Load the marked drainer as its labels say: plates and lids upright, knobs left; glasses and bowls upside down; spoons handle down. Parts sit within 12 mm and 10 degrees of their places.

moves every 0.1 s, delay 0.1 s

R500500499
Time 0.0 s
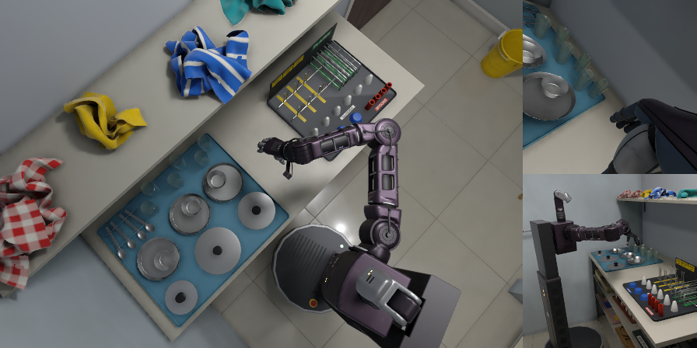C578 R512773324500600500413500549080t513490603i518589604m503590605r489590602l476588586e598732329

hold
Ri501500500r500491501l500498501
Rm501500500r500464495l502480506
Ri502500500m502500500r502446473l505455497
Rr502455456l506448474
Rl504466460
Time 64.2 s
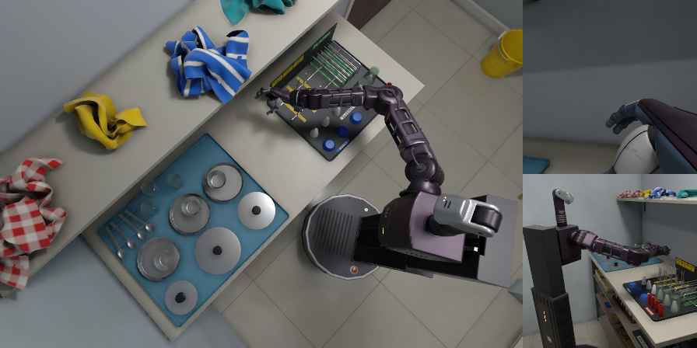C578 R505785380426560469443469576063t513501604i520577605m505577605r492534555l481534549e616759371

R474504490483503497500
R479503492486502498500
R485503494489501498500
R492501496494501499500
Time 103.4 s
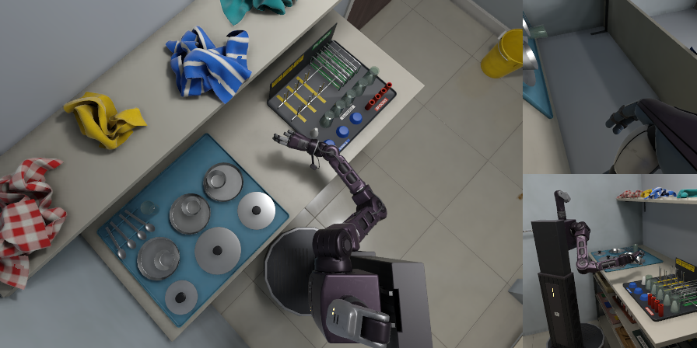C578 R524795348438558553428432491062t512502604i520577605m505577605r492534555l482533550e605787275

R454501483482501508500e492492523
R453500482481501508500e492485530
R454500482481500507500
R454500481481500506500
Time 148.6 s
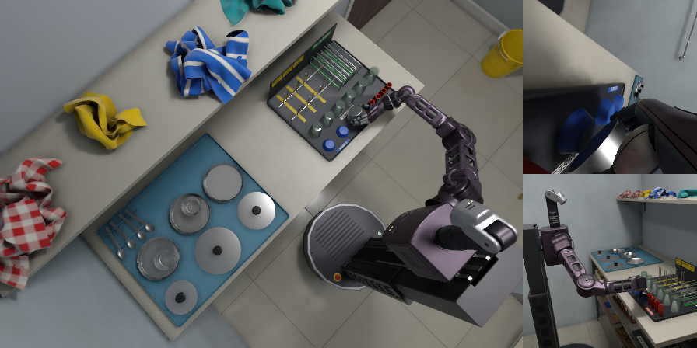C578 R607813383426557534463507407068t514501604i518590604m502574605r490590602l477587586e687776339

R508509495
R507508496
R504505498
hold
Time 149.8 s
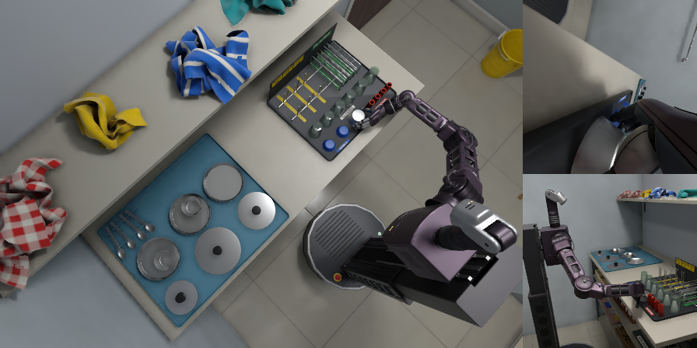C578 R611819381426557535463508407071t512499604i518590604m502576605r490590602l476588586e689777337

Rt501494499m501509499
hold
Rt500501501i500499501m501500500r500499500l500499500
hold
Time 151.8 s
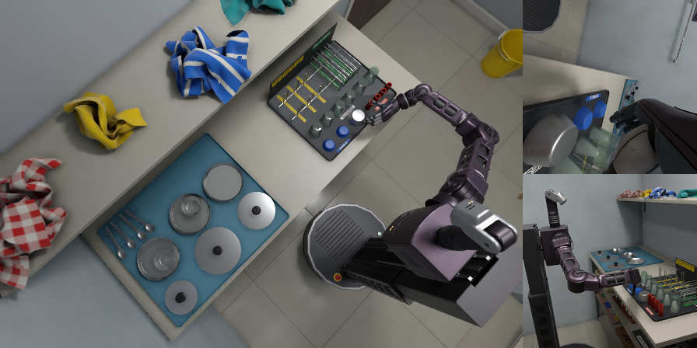C578 R616800378426557535463508408080t512490603i518588604m503589605r490589602l476587586e700764338

hold
hold
hold
Rl500498501
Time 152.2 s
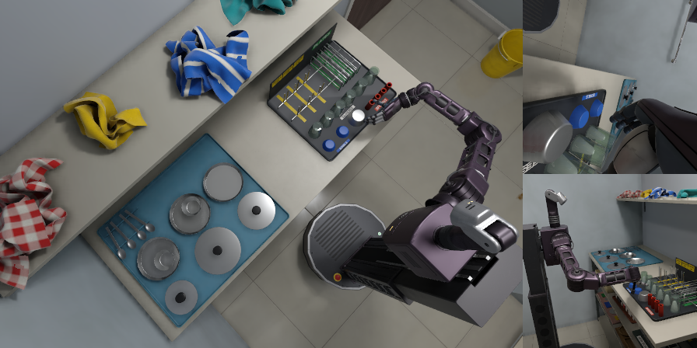C578 R616797378426557534463508407080t512490603i518588604m503589605r490589602l476587586e700763338

Rr500499500
Ri501500500r500483500l501494503
Rt500499500i501501500m501500500r501456488l503470504
Ri502501500m502501500r502449467l506450487
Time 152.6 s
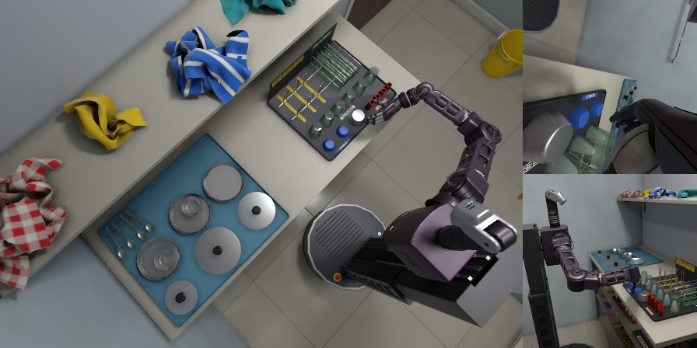C578 R616798378426557534463508407080t512490603i518588604m503589605r490588602l476585586e700763338

Rr502463456l505454466
Rr501486465l503476463
Rl501496475
Rr500500495
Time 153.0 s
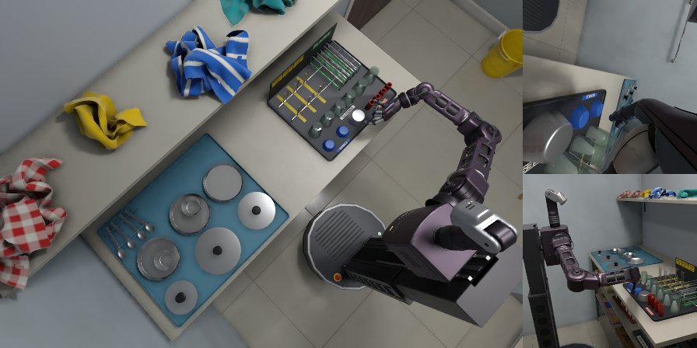C578 R616798378426557534463508407080t512489603i520589604m505590606r492533562l482532560e700763338

R499499498500500501500t500505501i500495501m500494500r500500498l500500496
R496498497498503503500t500512501i500488501m500488500l500500498
R493496496496505505500t500512501i500487501
R488493494494508507500t500513500i500489500m500489500
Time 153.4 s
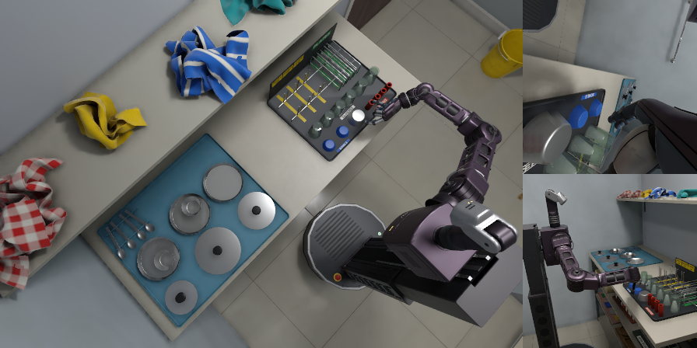C578 R616797378425556535462506408077t512494604i520584605m505584606r491534556l482533551e701763337

R485492492492511509500t500512500i500489500m500488500e503512491
R483491491491512511500t500512500i500489500m500488500e504514489
R483490491490513512500t500513500i500489500m500488500
R483490491489513511500t500512500i500488500m500488500
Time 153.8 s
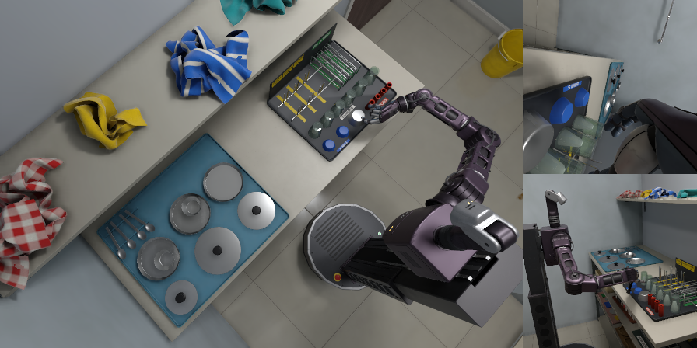C578 R611794376424551540450492414047t512509604i520569606m505570606r491534556l482533550e702767334

R483491491488513511500t501502500i500498500m500498500
R484491492487512510500t502515496i499491498m500491497r500500498l500500498
R483491492487512510500t500503500i500497500m500496500r500500499l501500500
R483491493487512509500m500496500r500501500
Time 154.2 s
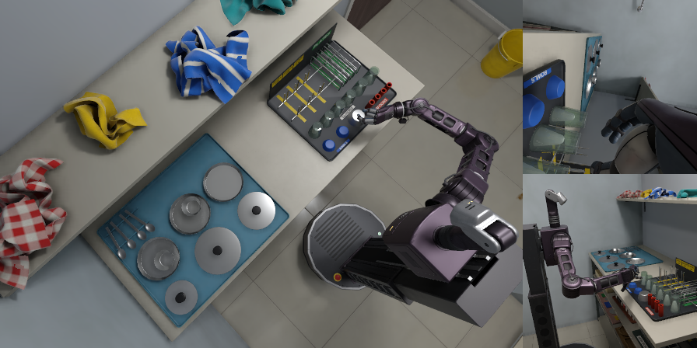C578 R605791373424547545439473426030t513518605i520560606m505561606r491534556l482533550e703771331

R482492492486512509500t500508498i500495499m500495499r500501500l501500500
R482492493486512508500t500499500i500499500m500499500r500500501l500500501
R482493493485512508500i500501500m500501500
R482493494485511507500
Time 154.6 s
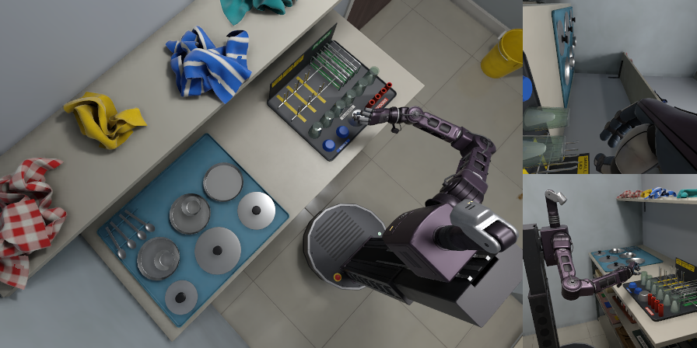C578 R597787370427547549432450446013t513528603i520554605m505554604r492534555l483533550e702774330

R481494494485511507500t500497501
R479494494484511506500
R478495493484510505500l500500499
R478495494483510505500
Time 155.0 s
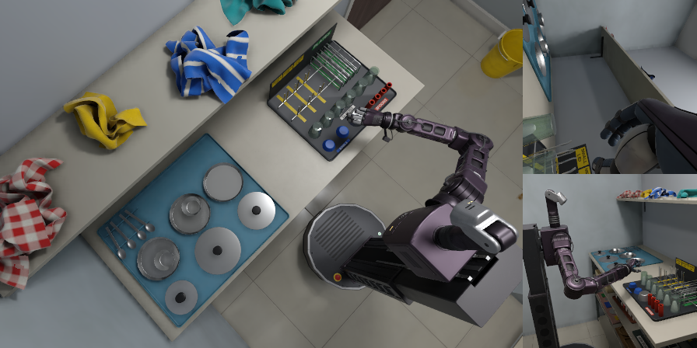C578 R591785368429551549431436467021t513522604i520557605m505557605r492534556l482533551e699773333

R477496495483510504500
R476497494483509504500
R475498494482509503500
R474498493482508502500
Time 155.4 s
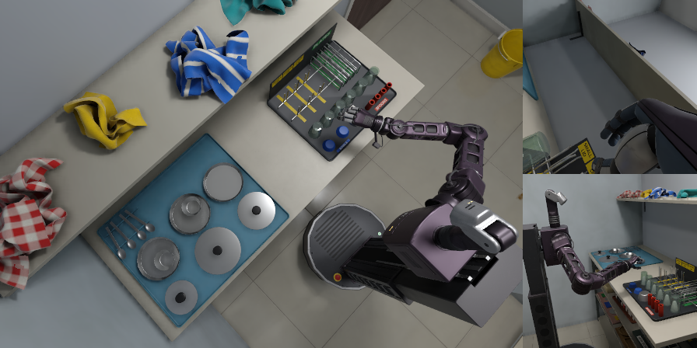C578 R581784366433559545433426496022t513522604i520557605m505557605r492534556l482533550e692770340

R473498494482508501500
R471499494481508500500
R470500494481507499500
R469501493481507499500
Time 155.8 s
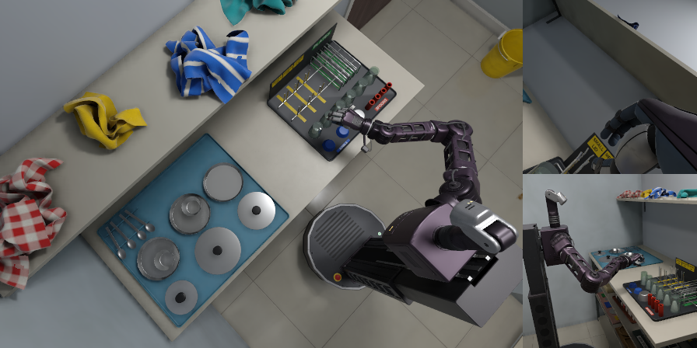C578 R571784363436568536436427524022t513522604i520557605m505557605r492534556l482533550e681772344

R468501493482507498500
R467502493482506497500e460503506
R465502492481506496500e457500506
R464502491481506495500
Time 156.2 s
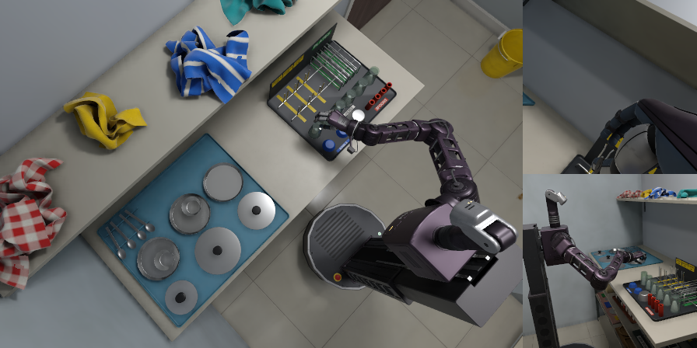C578 R558785361441578523437438547022t513522604i520557605m505557605r492534556l482533550e665775347

R462502491481505494500
R461503490482504493500
R461503490483504492500
R463503489485504491500
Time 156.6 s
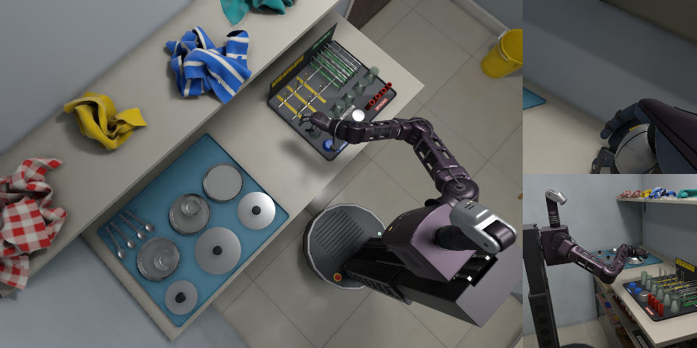C578 R543787357449586505437459566022t513522604i520557605m505557605r492534556l482533550e646774348

R467502490487503491500
R474502492490502493500
R482501494493502495500
R491500496496501497500
